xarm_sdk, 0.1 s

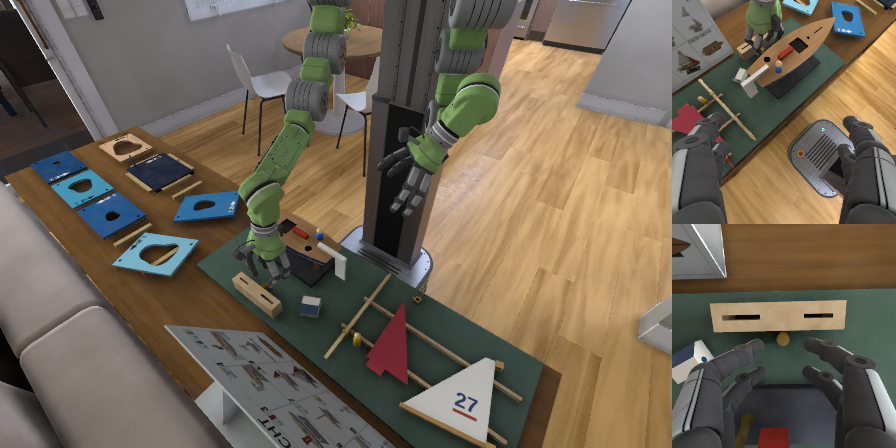R 596 -7 782, 14 0 -99, -1 -100 0, 43, tips 18 -30 147, 18 29 147, -18 29 146, -18 -29 147. L 321 180 984, 37 -41 -83, -71 -70 4, 126, tips 18 74 147, 18 -74 147, -18 -74 147, -18 74 147. Base. Camera 878 447 1452, -56 -45 -70, -62 79 -1
right.set_servo_cartesian([595.6, -6.5, 782.0, 180.0, -7.8, -0.3])
right.set_gripper_position(289)
right.move_thumb(18.3, -29.5, 146.6)
right.move_index(18.4, 29.3, 146.9)
right.move_middle(-18.4, 29.4, 146.4)
right.move_ring(-18.4, -29.2, 146.6)
left.set_servo_cartesian([321.4, 179.5, 983.8, 177.3, -33.5, -43.7])
left.set_gripper_position(850)
left.move_thumb(18.4, 74.0, 146.6)
left.move_index(18.4, -74.1, 146.5)
left.move_middle(-18.4, -74.1, 146.5)
left.move_ring(-18.4, 74.1, 146.5)
base.move(0.0, 0.0, 0.0)

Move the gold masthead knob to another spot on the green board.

right.set_servo_cartesian([595.5, -6.1, 776.2, 179.9, -7.8, -0.8])
right.set_gripper_position(230)
right.move_thumb(18.3, -24.5, 146.6)
right.move_index(18.4, 24.3, 146.9)
right.move_middle(-18.4, 24.4, 146.4)
right.move_ring(-18.4, -24.2, 146.6)
left.set_servo_cartesian([321.6, 179.6, 983.8, 177.4, -33.4, -43.7])
